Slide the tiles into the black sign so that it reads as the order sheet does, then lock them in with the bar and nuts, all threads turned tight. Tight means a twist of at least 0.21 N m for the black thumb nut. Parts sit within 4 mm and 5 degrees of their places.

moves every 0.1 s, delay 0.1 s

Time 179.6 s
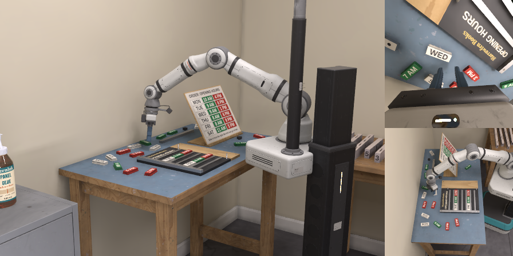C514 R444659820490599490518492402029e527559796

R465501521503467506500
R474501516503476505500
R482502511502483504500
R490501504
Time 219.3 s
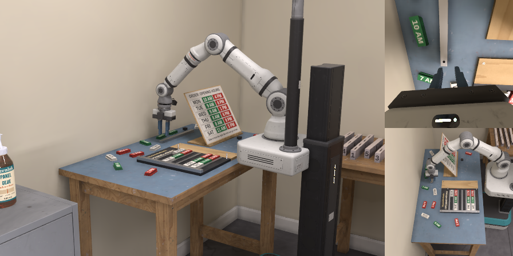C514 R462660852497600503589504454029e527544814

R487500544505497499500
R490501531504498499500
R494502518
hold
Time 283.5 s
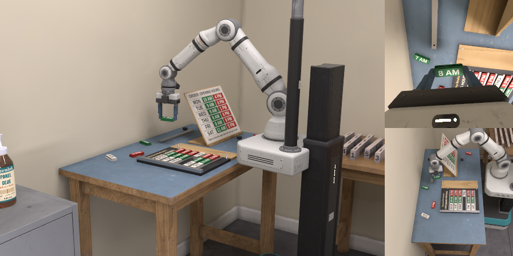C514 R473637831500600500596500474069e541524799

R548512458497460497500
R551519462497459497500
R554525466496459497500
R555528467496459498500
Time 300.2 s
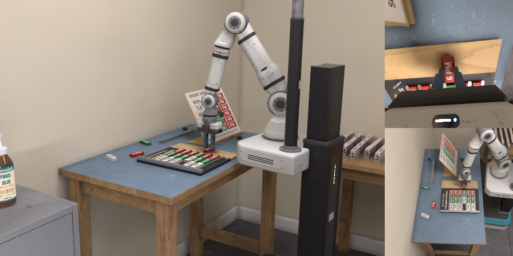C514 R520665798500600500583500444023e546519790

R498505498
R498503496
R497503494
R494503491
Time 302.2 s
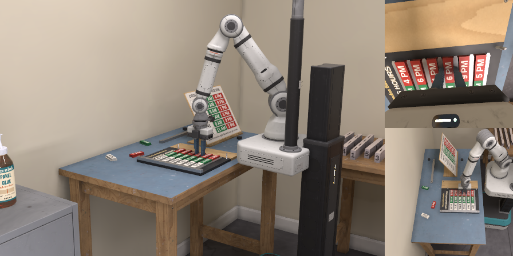C514 R508667782500600501582500443024e540521779

R499495501500500500500
R499486503501500499500
R494476512501500498500
R488469527501500497500
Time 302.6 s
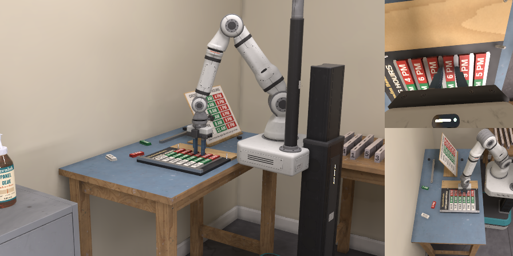C514 R507663782501600501583500444029e543519779

R480465540502500497500
R476463548502500496500
R474464550502500497500
R472467552502500497500
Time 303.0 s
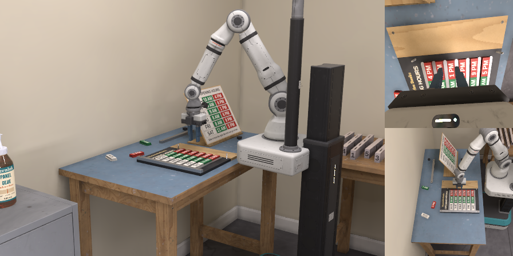C514 R501651796505600503583497444029e549516784

R469472553
R465477553502500498500
R462483553
R460489552
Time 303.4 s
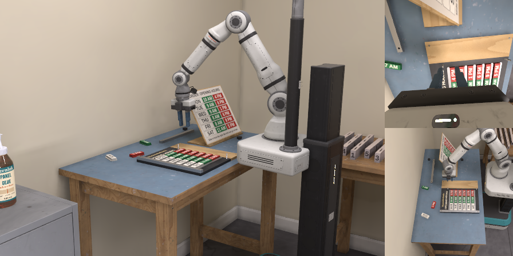C514 R487638820509600504582495443029e546519794

R460495552
R463500552
R470506554500500501500
R479513558
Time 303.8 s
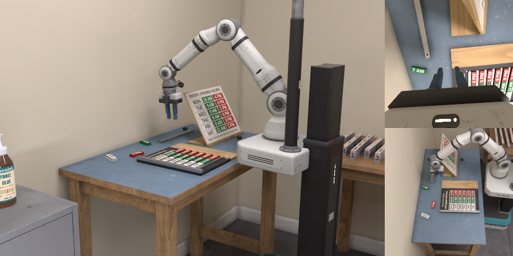C514 R472636841509599504582495443029e536530805

R493519560500499502500
R507525559499499503500
R519528556499500504500
R527531553499500504500
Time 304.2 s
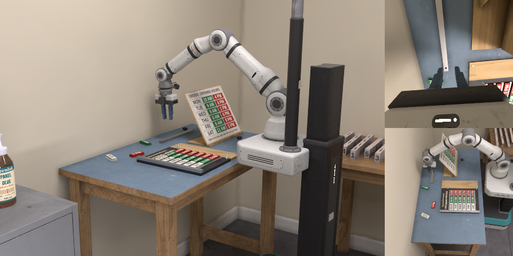C514 R471645865507600503583496444029e534541820

R528529547499500504500
R526526541499500503500
R520520532499500503500
R514515523499500502500
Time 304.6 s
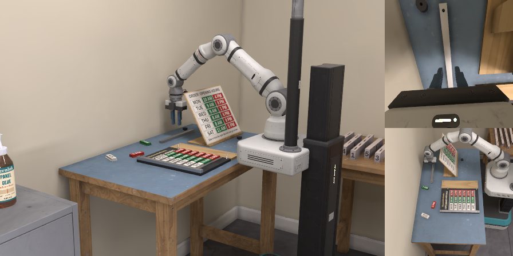C514 R481656883502600501583499444029e537546831

R509509513
hold
hold
hold
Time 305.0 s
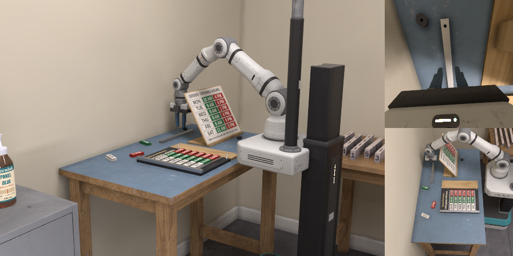C514 R484659888500600500583500444029e538548834

hold
R500504500500500500509
R500509500
R500515500
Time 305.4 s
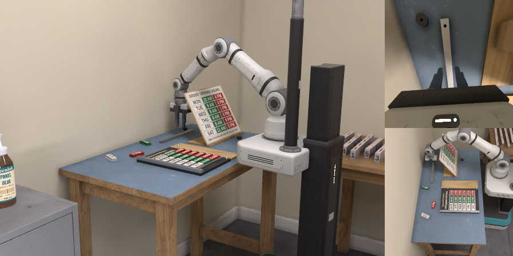C514 R484659888500600500583500444029e538548834

R499517500
R500516500
R500515500
R500511500
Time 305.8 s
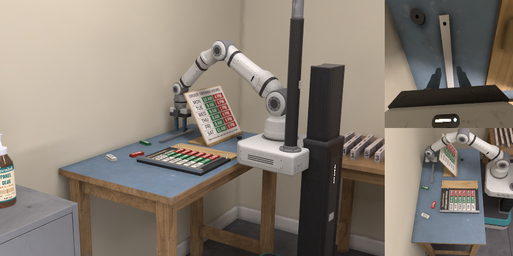C514 R484666888501600500583499444038e537552835

R500508500
hold
hold
hold
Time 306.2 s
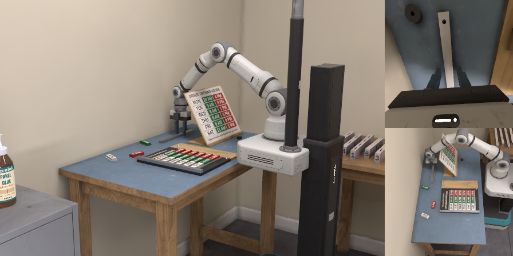C514 R484669888500600500583500444038e536554836

R500490500
R500481500
R500476500
R500479499
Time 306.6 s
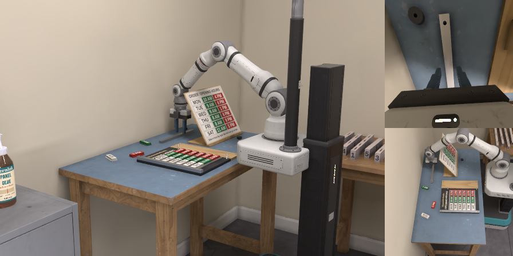C514 R484666888500600500583500444038e537552835

R500488500
R500495500
hold
hold
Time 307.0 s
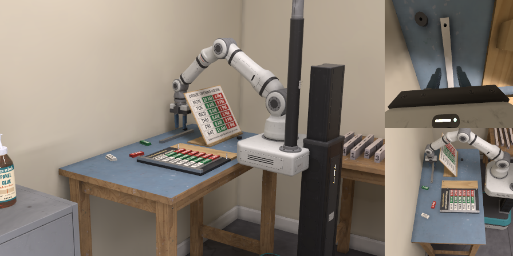C514 R484660888500600500583500444038e538549834

R501497500
R501495500
R501495500
hold
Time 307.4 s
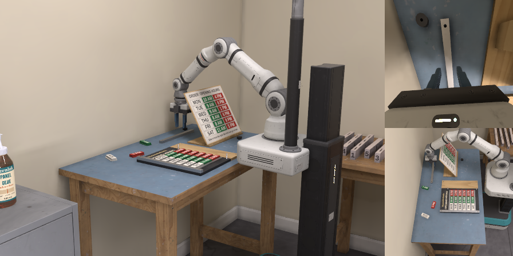C514 R484659888500600500583500444038e538548834

hold
hold
R500504500
R499509500
R499515500
